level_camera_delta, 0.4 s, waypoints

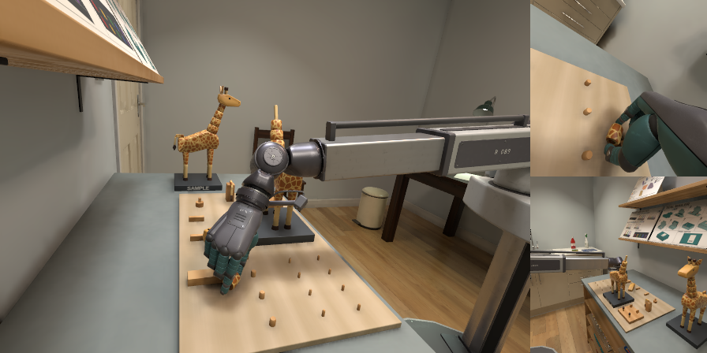R -30 325 418, -12 99 4, -35 0 -94, 18, tips 15 22 122, 15 73 123, 7 36 87, -9 32 78, -19 32 71. Camera 354, 3 28 96, 100 -10 0

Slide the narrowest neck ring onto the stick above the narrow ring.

R500500500500500500485t500509500i500490499m500500500r500500500l501500500
